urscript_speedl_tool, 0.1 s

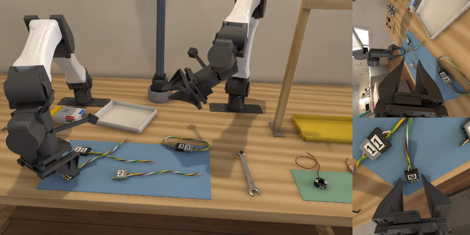R -279 478 531, -1 100 -2, 84 0 -54, 50. L -20 333 691, -83 55 -7, 52 83 20, 32. Camera 502, 0 52 86, 100 -1 0

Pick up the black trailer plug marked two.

speedl(in_tool([0.003, -0.001, 0.053, 0.00, 0.00, 0.00]), a=5) # right
rq_move(85) # right
speedl(in_tool([0.000, 0.000, 0.000, 0.00, 0.00, 0.00]), a=5) # left
rq_move(146) # left
